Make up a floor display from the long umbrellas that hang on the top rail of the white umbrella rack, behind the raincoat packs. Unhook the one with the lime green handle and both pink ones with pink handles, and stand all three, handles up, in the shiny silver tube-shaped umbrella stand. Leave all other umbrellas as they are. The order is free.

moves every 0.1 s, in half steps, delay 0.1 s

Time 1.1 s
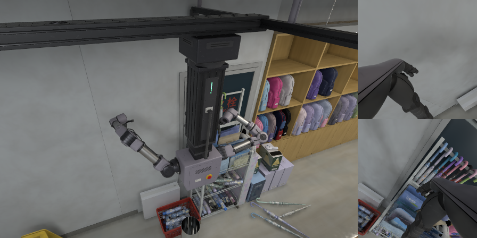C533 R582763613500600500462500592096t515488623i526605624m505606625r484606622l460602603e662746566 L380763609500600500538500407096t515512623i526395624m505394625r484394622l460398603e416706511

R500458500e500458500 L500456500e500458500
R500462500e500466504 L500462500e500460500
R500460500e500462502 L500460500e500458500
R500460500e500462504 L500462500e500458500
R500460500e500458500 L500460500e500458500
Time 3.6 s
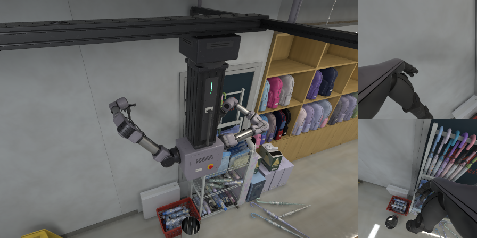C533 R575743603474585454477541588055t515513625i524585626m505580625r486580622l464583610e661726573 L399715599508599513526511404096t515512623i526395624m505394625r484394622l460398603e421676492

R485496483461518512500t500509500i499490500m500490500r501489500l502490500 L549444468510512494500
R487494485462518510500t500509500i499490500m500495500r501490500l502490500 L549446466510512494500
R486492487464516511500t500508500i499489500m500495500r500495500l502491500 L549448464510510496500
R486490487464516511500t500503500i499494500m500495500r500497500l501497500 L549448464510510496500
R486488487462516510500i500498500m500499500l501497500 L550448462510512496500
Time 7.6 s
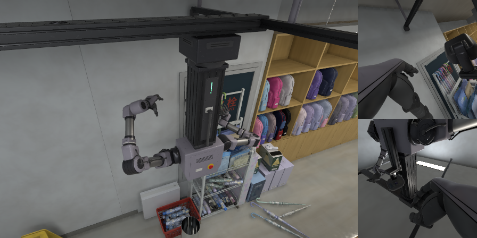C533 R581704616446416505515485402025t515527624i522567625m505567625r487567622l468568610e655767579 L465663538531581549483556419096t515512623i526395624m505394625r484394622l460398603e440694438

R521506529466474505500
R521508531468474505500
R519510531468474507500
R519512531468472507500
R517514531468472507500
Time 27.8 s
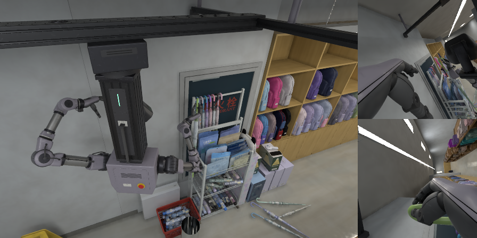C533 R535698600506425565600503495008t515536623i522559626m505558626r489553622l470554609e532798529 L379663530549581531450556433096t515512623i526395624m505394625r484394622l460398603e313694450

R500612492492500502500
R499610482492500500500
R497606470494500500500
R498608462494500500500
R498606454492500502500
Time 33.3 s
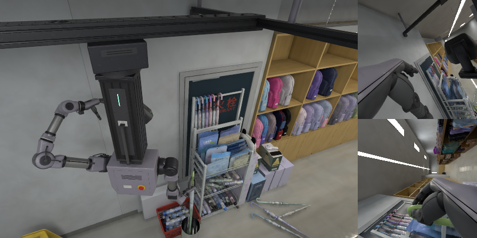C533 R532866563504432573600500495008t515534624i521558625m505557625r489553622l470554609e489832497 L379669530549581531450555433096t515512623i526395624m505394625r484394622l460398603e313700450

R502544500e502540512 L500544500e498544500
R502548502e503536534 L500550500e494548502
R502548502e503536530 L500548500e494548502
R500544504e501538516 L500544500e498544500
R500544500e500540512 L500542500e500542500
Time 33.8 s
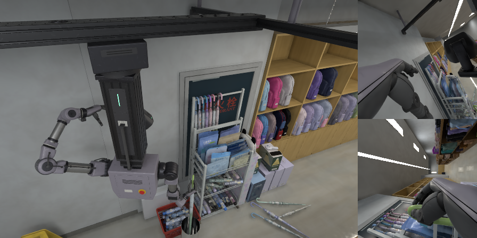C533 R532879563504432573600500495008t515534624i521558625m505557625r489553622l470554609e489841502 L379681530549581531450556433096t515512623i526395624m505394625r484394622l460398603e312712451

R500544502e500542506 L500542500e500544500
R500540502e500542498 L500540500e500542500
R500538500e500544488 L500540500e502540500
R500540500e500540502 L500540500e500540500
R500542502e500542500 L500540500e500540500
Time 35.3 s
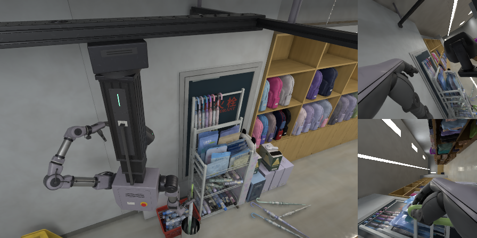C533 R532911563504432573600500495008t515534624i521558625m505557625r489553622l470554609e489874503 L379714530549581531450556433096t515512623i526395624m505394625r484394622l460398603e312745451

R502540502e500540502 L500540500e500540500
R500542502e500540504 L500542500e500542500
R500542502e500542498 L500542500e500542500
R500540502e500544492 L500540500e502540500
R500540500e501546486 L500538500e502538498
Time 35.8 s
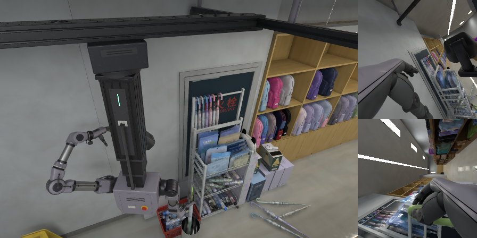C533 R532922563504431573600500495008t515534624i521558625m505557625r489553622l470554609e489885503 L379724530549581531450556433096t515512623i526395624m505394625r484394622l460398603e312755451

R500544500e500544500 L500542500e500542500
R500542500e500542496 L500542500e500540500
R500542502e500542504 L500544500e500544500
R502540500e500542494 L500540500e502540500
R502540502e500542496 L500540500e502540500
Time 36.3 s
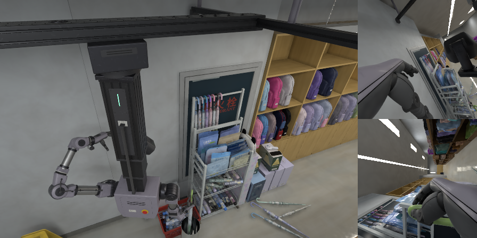C533 R532933563504432573600500495008t515534624i521558625m505557625r489553622l470554609e489896502 L379735530549581531450556433096t515512623i526395624m505394625r484394622l460398603e312766451

R500542502e500542498 L500542500e502542500
R500542502e500544496 L500540500e502542500
R500542502e500544498 L500542500e500542500
R502544500e502542504 L500544500e500542500
R502542500e500542500 L502542500e500542500
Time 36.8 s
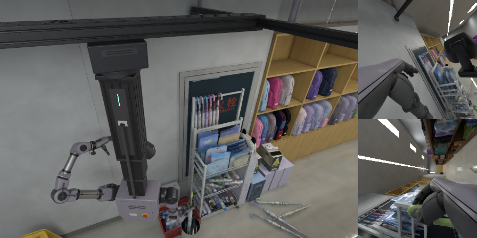C533 R532944563504432573600500495008t515534624i521558625m505557625r489553622l470554609e489907503 L379747530549581531450555433096t515512623i526395624m505394625r484394622l460398603e312778451

R500538502e500542492 L500538500e502538500
R500538500e500542494 L500540500e500540500
R500540500e500540500 L500540500e500540500
R500540502e500540502 L500540500e500540500
R500536502e500544488 L500536500e504536498
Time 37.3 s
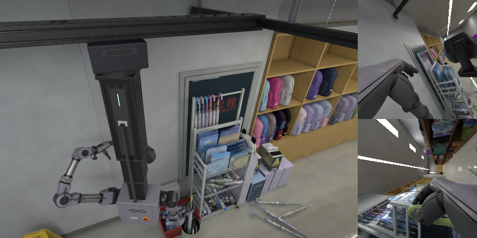C533 R532954563504432573600500495008t515534624i521558625m505557625r489553622l470554609e489917502 L379757530549581531450556433096t515512623i526395624m505394625r484394622l460398603e312788451

R500532502e499548464 L500532500e508534498
R500526500e498546456 L500524500e510526496
R500518500e499530476 L500518500e506520498
R502510500e500514494 L500512502e502510500
Re502504502
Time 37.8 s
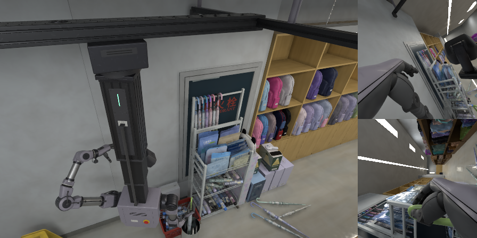C533 R532960563504432573600500495008t515534624i521558625m505557625r489553622l470554609e489926496 L379763530549581531450556433096t515512623i526395624m505394625r484394622l460398603e314794450

hold
hold
hold
hold
R500502502t504519493i499486494m500493496
R500504500t501505499i500497499m500498499
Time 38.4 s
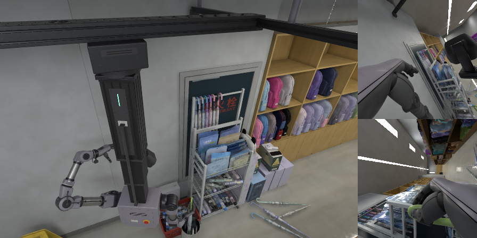C533 R532961563504432573600500495009t515534624i521558625m505557625r489553622l470554609e489926497 L379763530549581531450556433096t515512623i526395624m505394625r484394622l460398603e313794450

Rt500499500i500501500m500501500
Rr500501500l500501500
Rm500501500r500502500l500502500
Rt501500500i500501500r500502500
Rt501497500i500504500m500503500r500504500l499504500
Rt500493500i501508500m500508500r499508500l499505500
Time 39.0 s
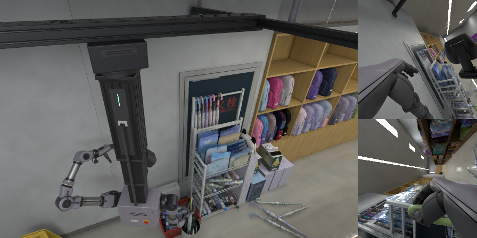C533 R532961563504432573600500495014t515532624i522561625m505559625r489555622l470556609e489926497 L379763530549581531450556433096t515512623i526395624m505394625r484394622l460398603e313794450

R498502494t500494500r499511500l498509500
R498502488t500497500i500503500
R499504478m500501500r500505500l499507500
R499504468t500501500r500502500
R498500454
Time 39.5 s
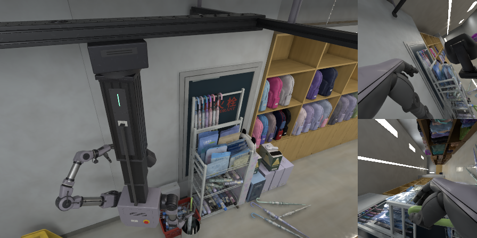C533 R532961560504432573600500495026t515526624i522567625m505567625r488566622l468566610e489926493 L379763530549581531450556433096t515512623i526395624m505394625r484394622l460398603e313794450

R498490446
R498466454 L500500498
R497440468
R499418480
R499406486
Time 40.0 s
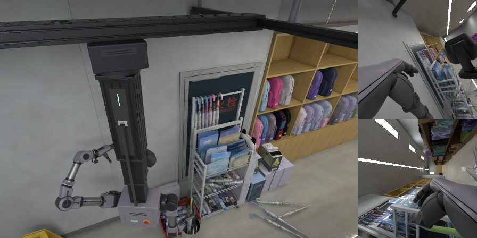C533 R531953549504432573600501495025t515527624i522567625m505567625r487567622l468568610e488925467 L379763530549581531450556433096t515512623i526395624m505394625r484394622l460398603e313794450

R500398494
R500394500500498498500
R502392510500496498500
R505394514500494500500
R509394520500490500500
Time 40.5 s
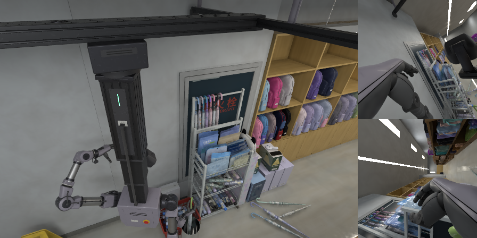C533 R532926549503432574600500496025t515527624i522567625m505567625r487567622l468568610e490919448 L379763530549581531450556433096t515512623i526395624m505394625r484394622l460398603e313794450

R511400526500488498500
R515400535500486498500
R516402539498486500500
R518402545498484500500
R520408551498482500500
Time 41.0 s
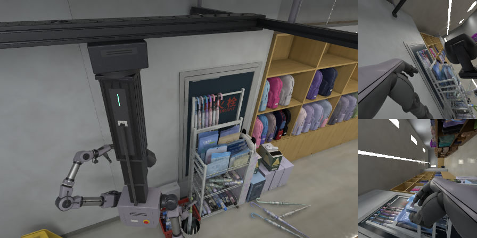C533 R535899557494433574600500508025t515527624i522567625m505567625r487567622l468568610e510914444 L379763530549581531450556433096t515512623i526395624m505394625r484394622l460398603e313794450

R520410561498480498500
R520416563496480498500
R521418569496480500500
R523422569496480500500
R519432567498482500500
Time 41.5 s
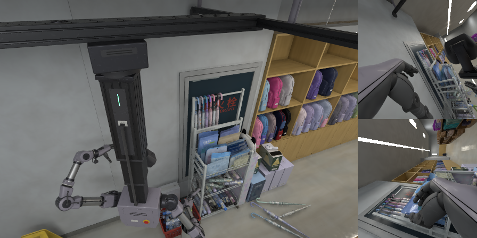C533 R540877573480435573597500526025t515527624i522567625m505567625r487567622l468568610e549894459 L379763530549581531450556433096t515512623i526395624m505394625r484394622l460398603e313794450

R516446559498486500500
R512460547498488500500
R509472532498492500500
R507484518
hold
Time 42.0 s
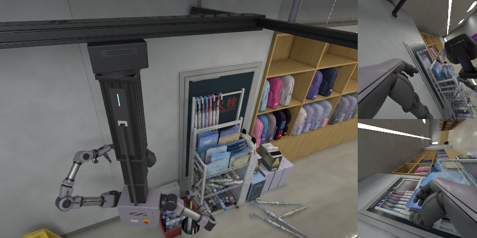C533 R543865586472436571593500537025t515527624i522567625m505567625r487567622l468568610e560883470 L379763530549581531450556433096t515512623i526395624m505394625r484394622l460398603e313794450

L500500500
hold
R500500500500498500500
hold
R500500500500500500500 L500498500
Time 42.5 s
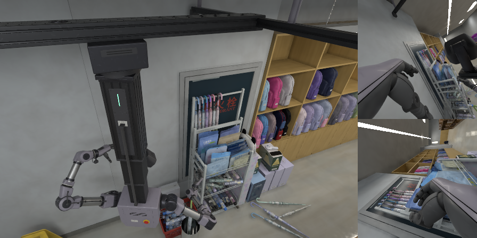C533 R543865586471436571593500537025t515527624i522567625m505567625r487567622l468568610e561882470 L379763530549581531450556433096t515512623i526395624m505394625r484394622l460398603e313794450

R500496500 L500494500
R498488500e500488500 L500488500e500488500
R500480500e498482498 L500482500e498482500
R500474500e498476498 L500474500e496474502
R500470500e498470498 L500468500e498470500
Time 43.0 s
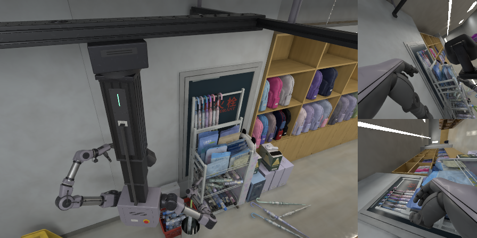C533 R543862586471436571593500537025t515527624i522567625m505567625r487567622l468568610e561878470 L379760530549581531450556433096t515512623i526395624m505394625r484394622l460398603e314790450

R500462500e500462500 L500462500e498462500
R500456500e502454500 L500458500e500458500
R500450500e506446504 L500452500e504452498
R500446500e512436506 L500444500e510446498
R500452500e506446504 L500452500e506452498
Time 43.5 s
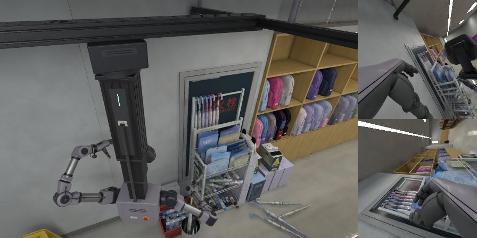C533 R543850586471436571593500537025t515527624i522567625m505567625r487567622l468568610e562865471 L379748530549581531450555433096t515512623i526395624m505394625r484394622l460398603e315779450

R500458500e500458500 L500458500e500458500
R500460500e498462498 L500460500e498460500
R500460500e498460500 L500458500e498458500
R500458500e500458500 L500458500e500458500
R500456500e502454500 L500456500e500456500
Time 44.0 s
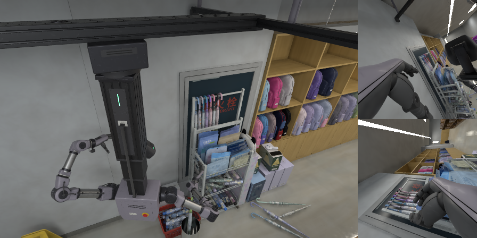C533 R543839586471436571593500537025t515527624i522567625m505567625r487567622l468568610e562854471 L379737530549581531450555433096t515512623i526395624m505394625r484394622l460398603e315767450

R500456500e502454500 L500456500e500456500
R500458500e498460498 L500458500e498458500
R500458500e498458500 L500458500e500458500
R500458500e500458500 L500458500e500458500
R500460500e500460500 L500458500e500458500
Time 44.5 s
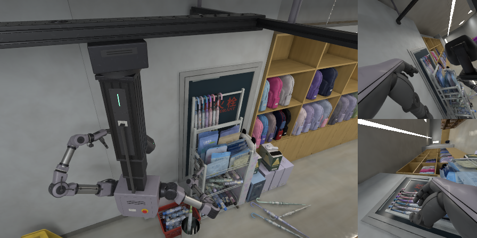C533 R543827586471436571593500537025t515527624i522567625m505567625r487567622l468568610e562842471 L379725530549581531450556433096t515512623i526395624m505394625r484394622l460398603e315756450

R500460500e500460500 L500458500e498458500
R500460500e498460500 L500460500e498460500
R500456500e502454502 L500456500e500456500
R500460500e498462500 L500462500e498460500
R500456500e502456500 L500458500e500458500
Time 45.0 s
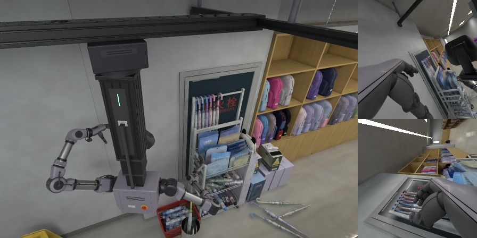C533 R543816586471436571593500537025t515527624i522567625m505567625r487567622l468568610e562831471 L379714530549581531450556433096t515512623i526395624m505394625r484394622l460398603e315745450

R500458500e500456500 L500458500e500458500
R500458500e500456500 L500456500e500456500
R500460500e498460498 L500458500e498458500
R500460500e498462498 L500460500e498460500
R500456500e500456500 L500458500e500458500
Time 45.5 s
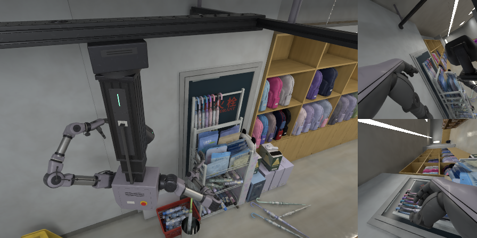C533 R543805586471436571593500537025t515527624i522567625m505567625r487567622l468568610e562820471 L379703530549581531450556433096t515512623i526395624m505394625r484394622l460398603e315734450

R500458500e500458500 L500458500e500458500
R500460500e498460500 L500460500e498460500
R500460500e500460500 L500460500e500458500
R500458500e500460500 L500458500e500458500
R500458500e500458500 L500458500e500458500
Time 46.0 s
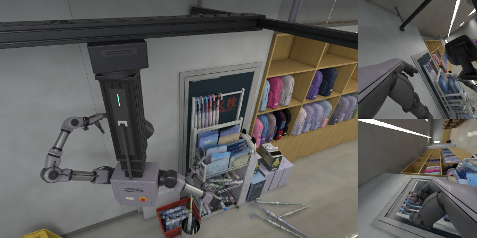C533 R543794586471436571593500537025t515527624i522567625m505567625r487567622l468568610e562809471 L379692530549581531450555433096t515512623i526395624m505394625r484394622l460398603e315723450

R500458500e500458500 L500458500e500458500
R500458500e500458500 L500458500e500458500
R500456500e502456500 L500456500e500456500
R500460500e498460498 L500460500e498460500
R500458500e500458500 L500458500e500458500
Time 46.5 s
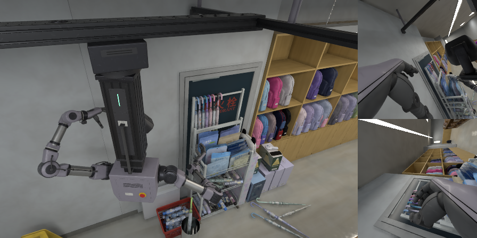C533 R543783586471436571593500537025t515527624i522567625m505567625r487567622l468568610e562798471 L379681530549581531450556433096t515512623i526395624m505394625r484394622l460398603e315712450

R500458500e500458500 L500458500e500458500
R500458500e500458500 L500458500e500458500
R500460500e500460500 L500458500e498458500
R500458500e500460500 L500458500e500458500
R500462500e496464498 L500464500e496462502
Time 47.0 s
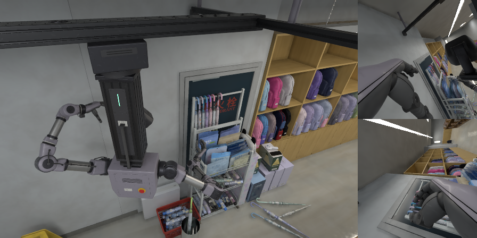C533 R543772586471436571593500537025t515527624i522567625m505567625r487567622l468568610e562787471 L379670530549581531450556433096t515512623i526395624m505394625r484394622l460398603e315701450

R500468500e490474494 L500468500e492466502
R500474500e488482494 L500474500e492472504
R500482500e494486496 L500482502e496480502
R500488500e500488500 L500490500e500488500
L500494500
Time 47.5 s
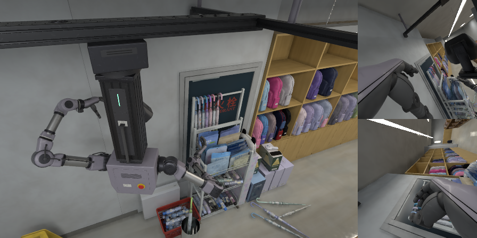C533 R543765586471436571593500537025t515527624i522567625m505567625r487567622l468568610e560783470 L379663530549581531450556433096t515512623i526395624m505394625r484394622l460398603e313695450

hold
hold
B501500500
B505497500
B513492500
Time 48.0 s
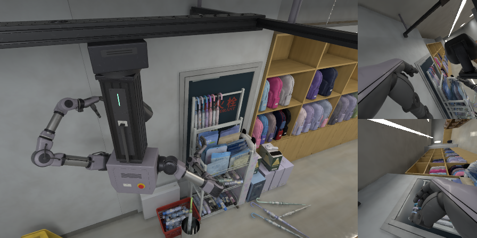C533 R543765586471436571593500537025t515527624i522567625m505567625r487567622l468568610e561782471 L380663530549581531450555433096t515512623i526395624m505394625r484394622l460398603e314694451

B521487500
B528484500
B534480500
B540477500
B546473500
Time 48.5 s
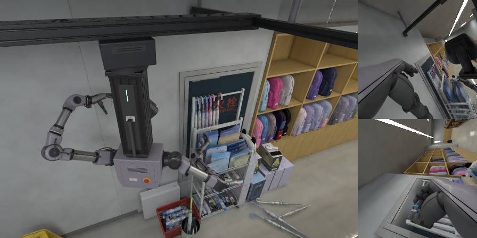C533 R553765601471436571593500537025t515527624i522567625m505567625r487567622l468568610e571782486 L389663545549581531450555433096t515512623i526395624m505394625r484394622l460398603e324694466

B551470500
B555468499
B558466499
B560465500
B563463500
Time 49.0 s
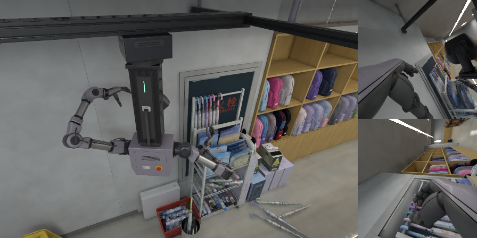C533 R572765629472436571593500537025t515527624i522567625m505567625r487567622l468568610e589782514 L408663573549581531450555433096t515512623i526395624m505394625r484394622l460398603e342694494

B564463500
B564463500
B562464500
B560465499
B557466499
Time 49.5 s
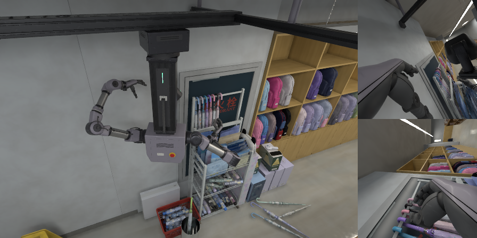C533 R593765661471436571593500537025t515527624i522567625m505567625r487567622l468568610e610782545 L429663605549581531450555433096t515512623i526395624m505394625r484394622l460398603e363694526

B556467500
B552469500
B548472500
B541476500
B536479500
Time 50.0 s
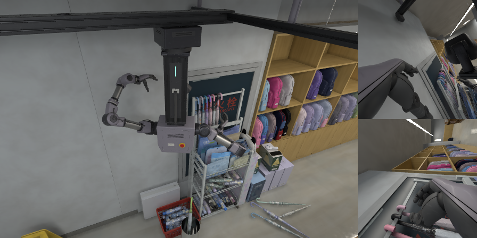C533 R610765687471436571593500537025t515527624i522567625m505567625r487567622l468568610e627782571 L446663631549581531450555433096t515512623i526395624m505394625r484394622l460398603e380694552

B530483500
B523486500
B517490500
B509495500
hold
